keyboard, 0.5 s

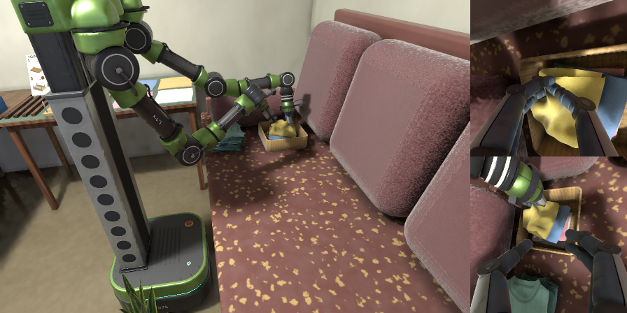R 134 567 1214, 46 79 41, 34 27 -90, 52, tips 0 -35 146, 12 34 147, -12 34 146. L 255 677 1344, 17 93 33, -6 35 -94, 0, tips 0 5 146, 12 2 145, -12 -7 148. Base. Camera 1454, -3 55 84, 100 5 0

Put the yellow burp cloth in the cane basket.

L> r1 z40 thumb 0 49 15 index 0 -41 10 middle 0 -44 11
